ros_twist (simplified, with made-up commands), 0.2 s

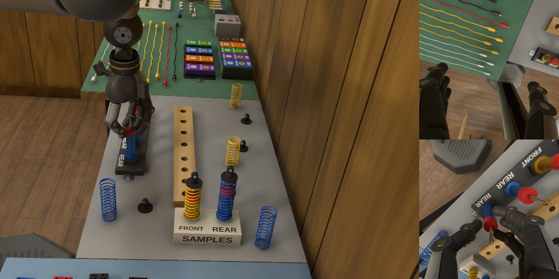R 399 -181 926, 3 4 -100, 77 64 5, 29, tips 0 -20 143, 23 14 144, 0 26 147, -23 13 144. L 445 275 1079, 0 0 -100, 0 -100 0, 126, tips 0 76 145, 23 -74 147, 0 -74 147, -23 -74 147. Base. Camera 312 -1001 1451, 27 79 -55, 96 -27 8

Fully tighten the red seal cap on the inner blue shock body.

right_twist: {linear: {x: 0.001, y: -0.003, z: 0.052}, angular: {x: 0.00, y: 0.00, z: 0.00}}
right_gripper: {position: 0.049}
right_thumb: {thumb_x: 0.000, thumb_y: -0.021, thumb_z: 0.004}
right_index: {index_x: 0.000, index_y: 0.038, index_z: 0.008}
right_middle: {middle_x: 0.000, middle_y: 0.012, middle_z: 0.001}
right_ring: {ring_x: 0.000, ring_y: 0.040, ring_z: 0.008}
left_twist: {linear: {x: 0.000, y: 0.000, z: 0.000}, angular: {x: 0.00, y: 0.00, z: 0.00}}
left_gripper: {position: 0.126}
left_thumb: {thumb_x: 0.000, thumb_y: 0.000, thumb_z: 0.000}
left_index: {index_x: 0.000, index_y: 0.000, index_z: 0.000}
left_middle: {middle_x: 0.000, middle_y: 0.000, middle_z: 0.000}
left_ring: {ring_x: 0.000, ring_y: 0.000, ring_z: 0.000}
cmd_vel: {linear: {x: 0.000, y: 0.000}, angular: {z: 0.00}}
